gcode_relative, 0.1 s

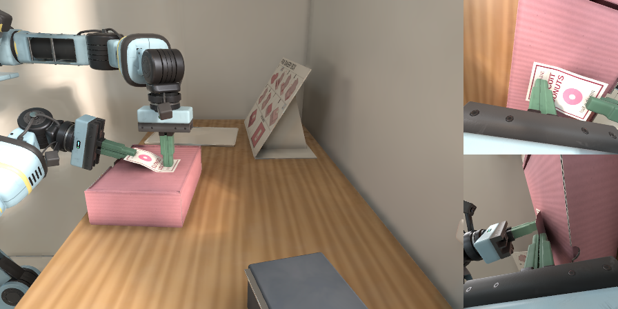R 499 -9 102, 96 -6 -27, -27 3 -96, 0. L 586 -14 87, -1 -1 -100, -100 7 1, 0. Base. Camera 714 -726 368, 2 94 -35, 100 -2 0

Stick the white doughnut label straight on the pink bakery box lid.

T1 G91 G1 X0.0 Y0.0 Z0.0 A0.0 B0.0 C0.0 S18.2
